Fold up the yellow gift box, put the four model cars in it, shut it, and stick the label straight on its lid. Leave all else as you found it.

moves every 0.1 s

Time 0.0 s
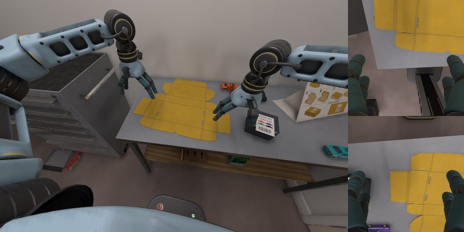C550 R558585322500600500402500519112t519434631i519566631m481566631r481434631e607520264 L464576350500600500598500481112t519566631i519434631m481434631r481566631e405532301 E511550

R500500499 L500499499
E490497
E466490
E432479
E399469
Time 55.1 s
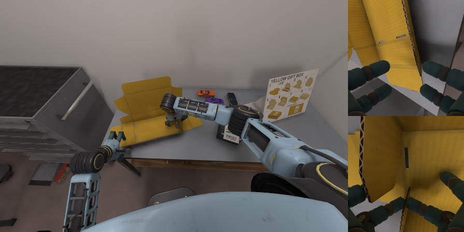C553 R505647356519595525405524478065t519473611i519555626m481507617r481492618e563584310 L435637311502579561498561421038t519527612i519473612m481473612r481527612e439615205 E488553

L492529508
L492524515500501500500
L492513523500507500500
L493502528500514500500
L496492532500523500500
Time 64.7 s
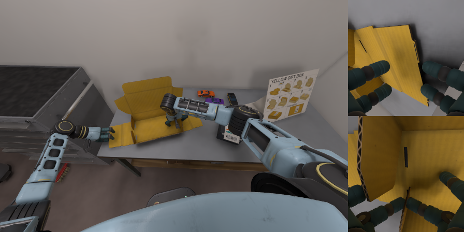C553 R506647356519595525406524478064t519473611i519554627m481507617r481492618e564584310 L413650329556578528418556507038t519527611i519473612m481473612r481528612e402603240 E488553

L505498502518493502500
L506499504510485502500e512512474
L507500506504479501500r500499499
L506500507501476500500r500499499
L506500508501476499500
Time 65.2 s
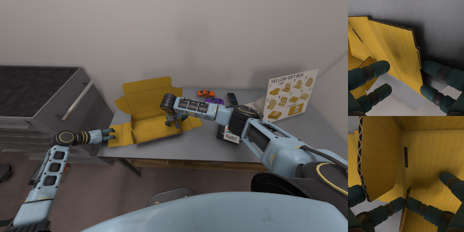C553 R506647356519595525405524478065t519473611i519554627m481507617r481492618e564585310 L414649330545574550415553499039t519528612i519473612m481473612r481528612e406608229 E488553

L505500508500476499500r500499499
L505497507496479496500
L504493507491483493500
L504491507486487491500
L505489506484490490500t500499499
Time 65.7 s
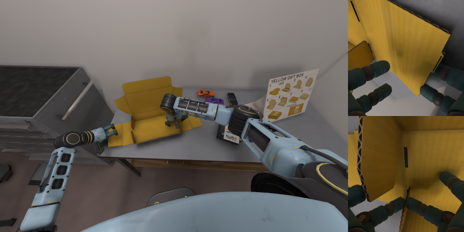C553 R505647356519595525405524478064t519473611i519554627m481507617r481492618e564584310 L414648333535576555422556472039t519528613i519473612m481473612r481527611e409610228 E488553

L507489506483496489500
L510490506483502489500r500501501
L513491506483508489500
L516490506484511489500r500503503
L521488505489515491500t500498498r500504504
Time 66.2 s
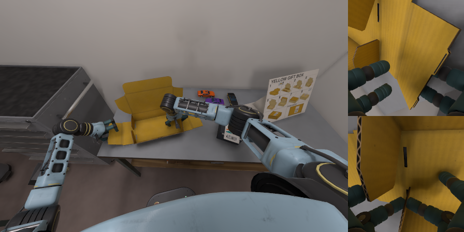C553 R506647356519595525406524478064t519473611i519553627m481507617r481492618e564584310 L418644334547581536429559460039t519528612i519473612m481473612r481526611e407607240 E488553

L523484504495519493500
L525484503499521494500r500500501
L526484503501521493500r500499500
L525483504503515491500
L525481505504508488500t500500501r500500499
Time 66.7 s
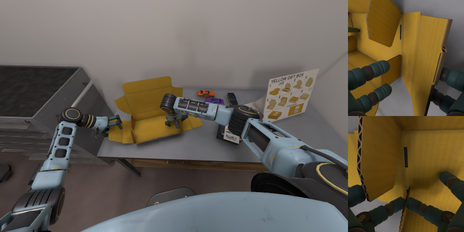C553 R505647355519595525406524478064t519473611i519554627m481507617r481492618e564584310 L427638335562576519427565477038t519527611i519473612m481473612r481527612e407604250 E488553

L524480507504503486500t500501501
L524481507504501485500
L525482507504500483500
L526483507505500482500
L527485508505500481500
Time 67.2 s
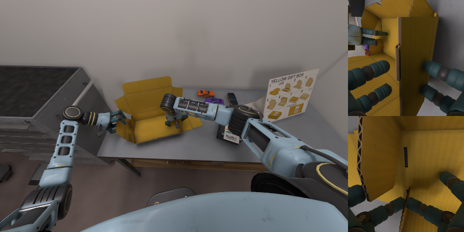C553 R505647355519595525406524478064t519473611i519554627m481507617r481492618e564584310 L437630337577560522442580483039t519528612i519473612m481473612r481527611e411605251 E488553

L528487508505500482500
L529489509505500482500
L529491509505500484500
L527495508504499487500
L525500507503499491500
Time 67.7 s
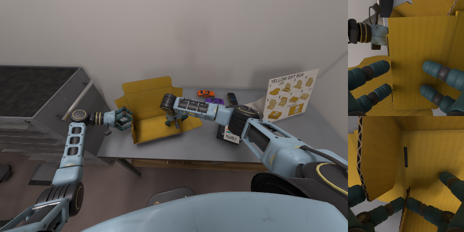C553 R505647355519595525406525478064t519473611i519553627m481507617r481492618e564584310 L447625341589539525462592490039t519527612i519473612m481473612r481527611e418608253 E488553

L523507506501500494500
L519513505
L508513502500500499500
L495510498r500501501
L485508496
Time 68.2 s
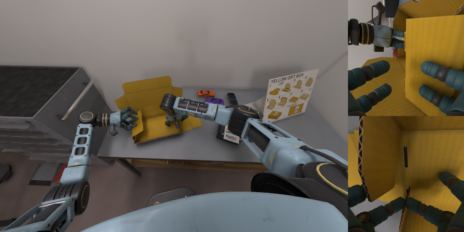C552 R505647356519595525406525478064t519473611i519553627m481507617r481492618e563585310 L452627342590534525467594491036t519525611i519473612m481473612r481525610e420609254 E488553

L480507494t500504502r500503502
L478507494r500504502
L479508493t500504502
L484513495499500502500t500504502
L489518497499500504500t500503501
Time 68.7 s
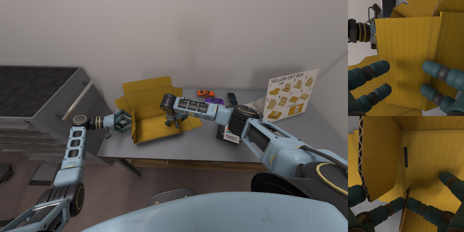C553 R505647356519595525406524478064t519473611i519553627m481507617r481492618e564584310 L444629339590534526467594491039t519527612i519473612m481473612r481528612e417608253 E488553

L487521496498500507500r500500499
L481522495497500510500
L472520492497500510500t500500499
L465518490498500509500t500499499
L458514488498500506500
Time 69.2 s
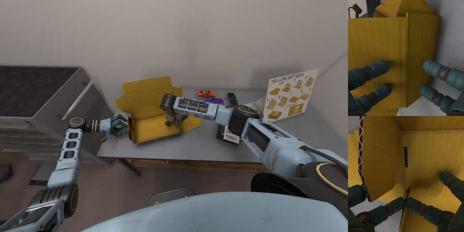C553 R505647355519595525405524478064t519473611i519553627m481507617r481492618e564584310 L435638337586545524457589488039t519528612i519473612m481473612r481527611e413606252 E488553

L455509488499500505500
L465505491499500503500
L480502495
L493501498
hold
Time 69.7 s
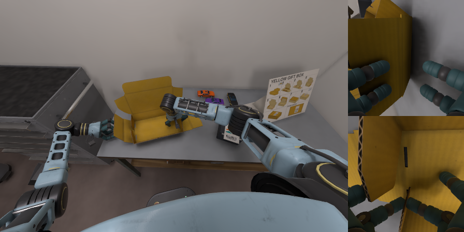C553 R505647355519595525406524478064t519473611i519553627m481507617r481492618e564584310 L423640333584548524454588487039t519528612i519473612m481473612r481527611e408604251 E488553

hold
hold
L507500481499500503500
L513499461498500506500
L519498444497500509500e504521434
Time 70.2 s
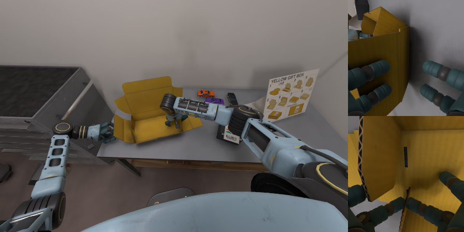C553 R505647355519595525406524478064t519473611i519553627m481507617r481492618e564584310 L424640326582552524450585486039t519528612i519473612m481473612r481527611e408606245 E488553

L523497439497500511500
L528495442495500516500
L534493449493501522500
L541489467491501529500
L545486485490501534500e495497503
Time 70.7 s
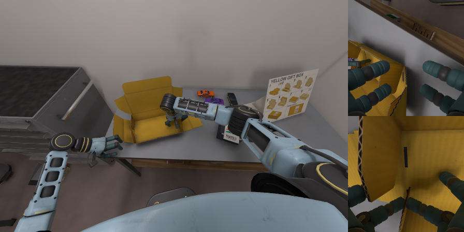C552 R505647356519595525406525478064t519473611i519553627m481507617r481492618e564585310 L436639306563575518428566479039t519528612i519473612m481473612r481527611e409609222 E488553

L547484501489501537500e498499533
L548483510489501539500e499496558
L551486515490500540500e502490576
L554490518492499539500e508482586
L555500523497499532500e513478581
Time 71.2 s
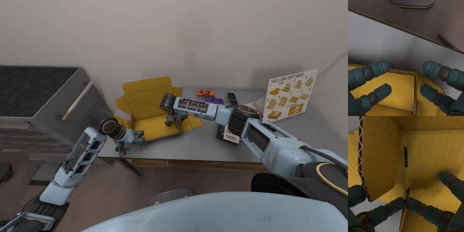C553 R505647355519595525406524478064t519473611i519553627m481507617r481492618e564585310 L455634310515599505405516473039t519528612i519473612m481473612r481527611e409607243 E488553

L553512526502499523500e521481566
L540529527504500514500
L526541525504500507500
L511538524501500502500
L502528522497500499500
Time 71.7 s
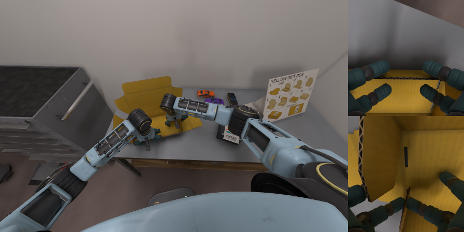C553 R505647355519595525405524478064t519473611i519554627m481507617r481492618e563584310 L467645320497600507404499472039t519528612i519473612m481473612r481527611e417603261 E488553

L498522519492500497500
L497521515488500495500
L498521509489500496500
L499518504
L500517501
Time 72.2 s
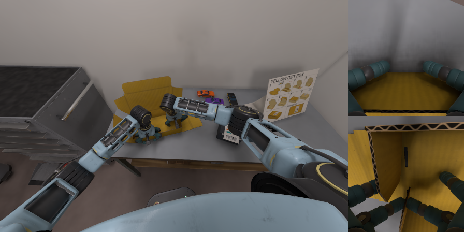C553 R505647355519595525405524478064t519473611i519554627m481507617r481492618e563585310 L466653325501600495404499472039t519528612i519473612m481473612r481527611e421602266 E488553

L501515500
L501512500
hold
Li500499500r500501501
Lr500502502
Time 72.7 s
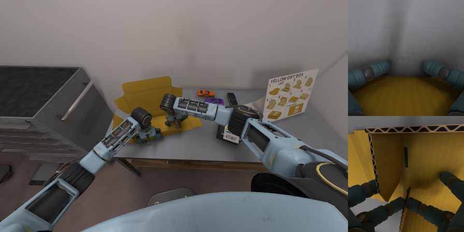C552 R505647356519595525405524479065t519473611i519554627m481507617r481492618e563585310 L466655325501600496404500472039t519528612i519473612m481474610r481526610e421602266 E488553

Lm500498502
hold
R504511501500500497500t500503498i500484493m500493492r500508491 Lr500503503
R506509501494500501500 Lm500497503
R507506501489499505500t500503498i500483493
R506500501486498510500t500504499i500488494m500494495r500507494 Lr500504503
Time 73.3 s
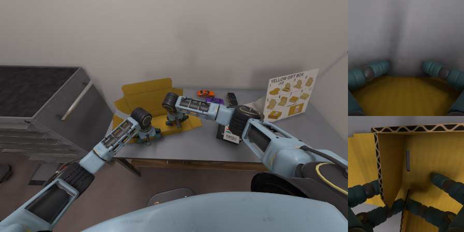C553 R506649355515597517405519477046t519476609i519539620m481506613r481492614e564585310 L466655325501600496404500472039t519528612i519473612m481474610r481526610e421602265 E488553

R504497501485498512500t500505500i500491494m500495496r500506495 Lr500504504
R504497502485498513500t500505500i500492494 Lm500496504
R503497501487498511500t500505500i500494495m500495496 Li500499501
Rt500505500i500495496m500496496r500505496 Lm500495504r500505504
Rt500505500i500496497r500505496
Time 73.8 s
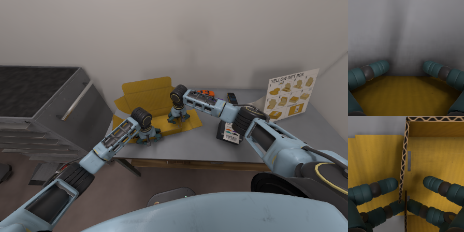C553 R507647355501600501404501472028t519484609i519528612m481507613r481492613e567584309 L466655325501600497404500472039t519528612i519472612m481474611r481527611e421602265 E488553

Rt500505500i500497497 Lr500505504
Rt500505500i500497497r500504496 Lm500494505
Rt500505500i500497498m500496497 Lr500505505
Rt500505500i500496499 Li500501499m500493505
Rt500505500i500495500r500504497 Lr500506505
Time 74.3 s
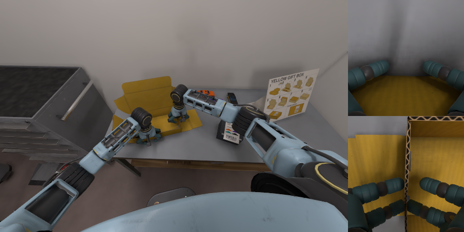C553 R507647355500600500404500472015t519492609i519523609m481507612r481492612e568584309 L466655325501600497404500472039t519528612i519472612m481474611r481527611e421602265 E488553

Rt500505500i500495500r500503497 Lm500492504
Ri500495500
Ri500495500
Ri500495500 Lm500491505
Ri500495500 L499507499498500499500r500507505
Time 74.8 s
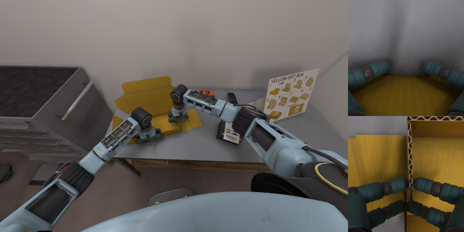C553 R507648355500600500404500472004t519496609i519516609m481507612r481492612e568584309 L466655325501600497404500472039t519528612i519473612m481474611r481526611e421602265 E488553

Ri500495500
Ri500495500 Lm500490504
Ri500495500m500497498r500503498
Rt500502499i500498499m500495496r500505496 Lm500490504r500508505
Rt500504497i500496496m500492493r500508493 Lm500490504
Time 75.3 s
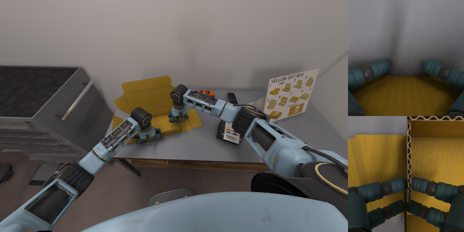C553 R507647355500600500404500472000t519496609i519512610m481507611r481492611e568584309 L466655324501600497404500472039t519528612i519473612m481473612r481526611e421602264 E488553

Rt500506495i500494494m500489491r500511491 Lm500490504
Rt500505496 Lr500509505
Lm500490504
Rm500490493r500510493
Lm500490504r500510505
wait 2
R500503501 Lr500510505
R499505501
R499507501 Lr500511505
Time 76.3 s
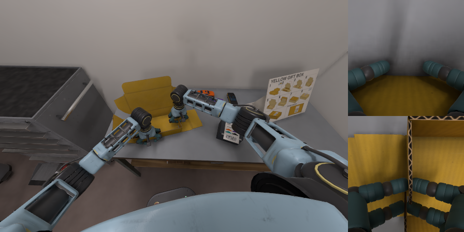C553 R507648355500600500404500472000t519497608i519511608m481506610r481493610e567585309 L466655325501600497404500472039t519528612i519473612m481473612r481526611e421602265 E488553

R499508501 L499505499m500490504
R500509502 L499493500
R500510502 L499478499m500490504r500511505
R501510501 L498461497499500499500
R501511501 L495449493500500497500m500501498r500499498
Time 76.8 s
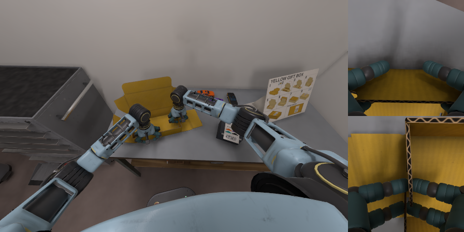C553 R507649356500600501404500472000t519498607i519511607m481505609r481493609e567585309 L466647324502600496404501472039t519528612i519473612m481467616r481534617e420601266 E488553

R501512501 L484452485503500492500m500504496r500495496
R501513501 L472461477505500485500m500504496r500495496
R501513501 L461471469508500480500r500497497
L454479466509500476500m500501499
L450488466510500472500
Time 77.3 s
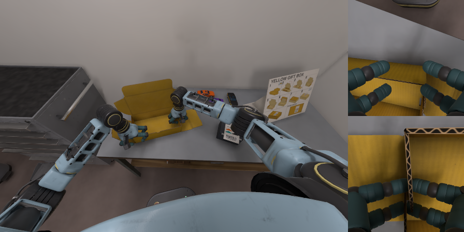C553 R507651356500600500404500472000t519498607i519512607m481506609r481493609e567585309 L454633314525597506407525473039t519528612i519473612m481472612r481528612e405601252 E488553

L449496470510500468500
L450506477511500465500e469486419
L451513484511500464500e485490432
L450519491511499463500e499499450
L451521497511499464500
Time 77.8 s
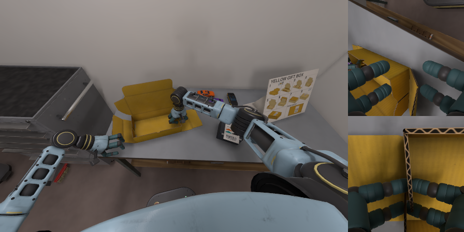C553 R507651356500600501404500472000t519498607i519512607m481506609r481493609e567585309 L436636307567572517431570480039t519528612i519473612m481472612r481527612e393598222 E488553

L456518514510498470500
L463514531508498478500
L473509547505499486500
L480506555503500492500
L490504557501500495500
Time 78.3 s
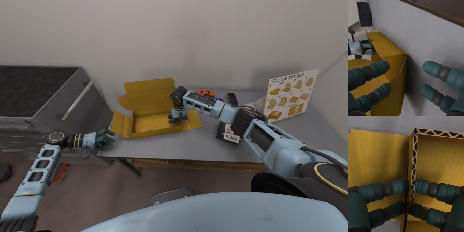C553 R507651356500600501404500472000t519498607i519511607m481506609r481493609e567585309 L422641320584548524453588487039t519528612i519473612m481473612r481527612e398602233 E488553

L497502553
L502501538500499499500
hold
hold
hold
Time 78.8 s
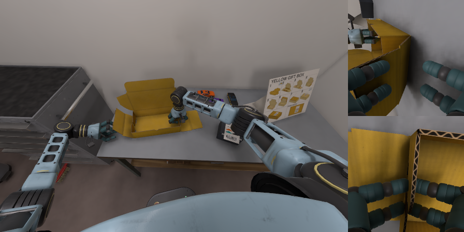C553 R507651356500600501404500472000t519498607i519511607m481506609r481493609e567585309 L422641332585546524456589487039t519528612i519473612m481473612r481527612e402600248 E488553

L501500501500500501500
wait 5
L502499500
hold
L502499500
hold
hold
R503507499 L502500499 B501501500
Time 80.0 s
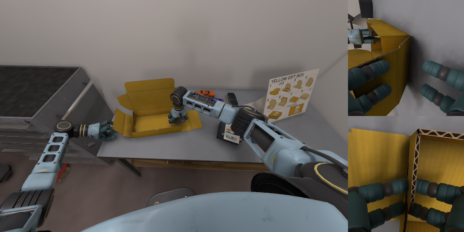C553 R507651356500600500404500472000t519498607i519511607m481506609r481493609e567585309 L422641332585547524455588487039t519528612i519473612m481473612r481527612e402600248 E488553

R505507498 L505500498 B502503500
R508507496 L508500496 B505505500
R511507494 L510500494 B507507500
R513507493 L512500493 B509509500
R514507493 L513500493 B509510499
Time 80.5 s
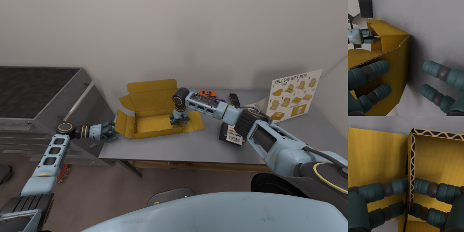C553 R510651354500600501404500472000t519498607i519512607m481506609r481493609e571586308 L425641330585547524455588487039t519528612i519473612m481473612r481527612e402601245 E488553

R514507494 L513500493 B508509499
R513507494 L512500494 B507507500
R512507495 L510499495 B505505500
hold
hold
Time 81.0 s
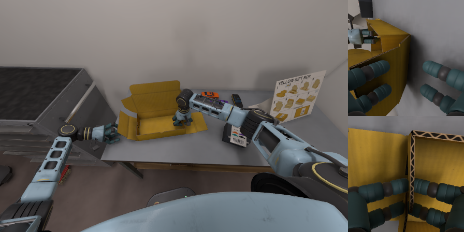C553 R514651351500600501404500472000t519498607i519512607m481506609r481492609e576586306 L429641328585547524455588487039t519528612i519473612m481473612r481527612e403603241 E488553

L502500499
hold
hold
hold
R501500500500500500500 L498500512500503500500
L496499523500506500500
